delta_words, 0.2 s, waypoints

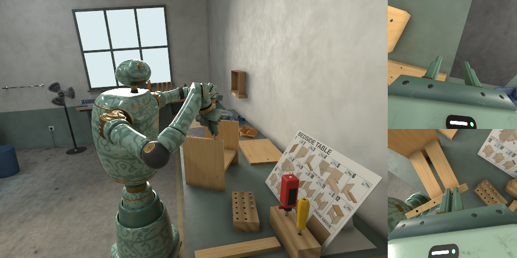R 69 330 897, 28 90 32, 77 -1 -64, 6. L 90 431 1417, -1 100 0, -12 0 99, 50. Base. Camera 1443, -2 32 95, 100 7 0

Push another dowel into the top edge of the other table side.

R down 3 tipaway 0 close 6 L right 0 B500500500
